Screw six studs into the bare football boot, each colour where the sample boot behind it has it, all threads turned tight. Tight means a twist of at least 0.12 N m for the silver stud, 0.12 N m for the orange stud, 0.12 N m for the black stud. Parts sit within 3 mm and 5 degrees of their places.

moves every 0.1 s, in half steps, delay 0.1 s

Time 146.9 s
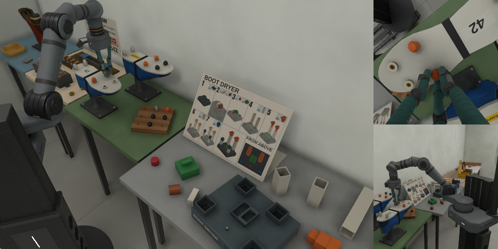C540 R392688574500600500424500565022e377607518

R500500500500604498500
R500500500500604498500
R500500500500604498500e499502496
R500500500500604498500
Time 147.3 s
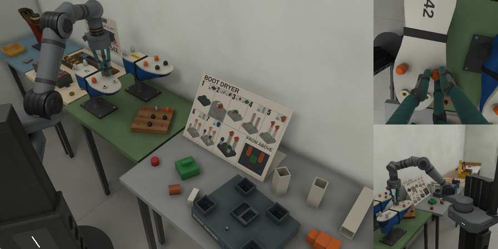C540 R392688574500600500492500600022e377606518

R500500500500604498500
R500500500500604498500
R500500500500604498500
R500500500500604498500e500502498
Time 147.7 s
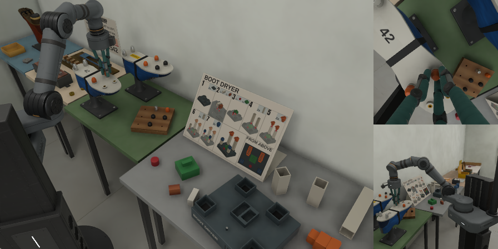C540 R392688574499600500564501577022e377606518

R500500500500604498500
R500500500500604498500
R500500500500606498500
R500500500500602498500
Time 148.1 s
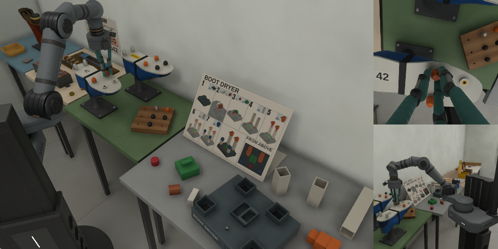C540 R392688574500600500600500509022e377606518

R500500500500584498500
R500500500500564498510e500504500
R500500500500536498508
hold
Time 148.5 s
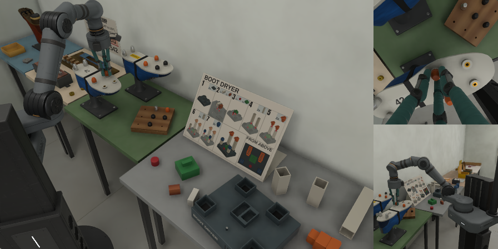C540 R392688574500600500588500453022e377606517

hold
hold
hold
hold
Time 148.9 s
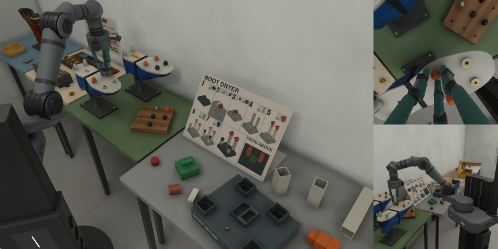C540 R392688574500600500588500452030e377606517

hold
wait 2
R500500500500464500500
R500500500500426500500
R500500500498406502500
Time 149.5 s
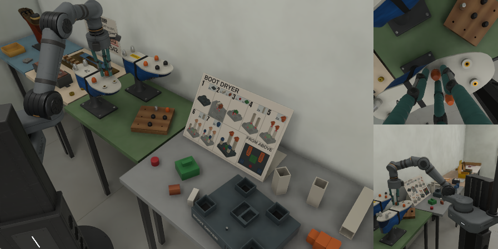C540 R392688574500600500592500461030e377606517

R500500500498398502500
R502500500500394500500
R500500500500392500500
R500500500500390500500e504506499
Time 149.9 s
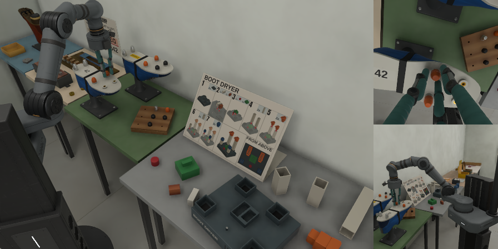C540 R393688574500600500594500534030e377606518

R500500502500390500500
R500500500500392502500
R500500500498394502500
R500500500498392500500
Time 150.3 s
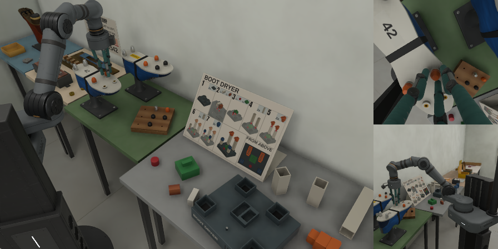C540 R392688574500600500539500592030e377606517

R500500500500392500500
R500500500500392500500
R500500500500392502500e504504497
R500500500498392502500
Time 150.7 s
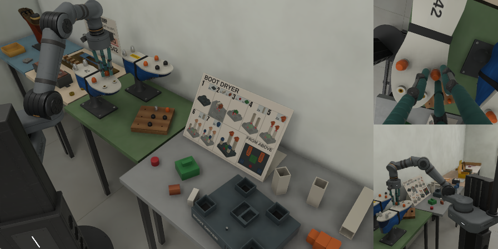C540 R392688574500600500460500592030e377606518

R500500500498392500500
R500500500500392500500
R500500500500394500500
R500500500500394500500
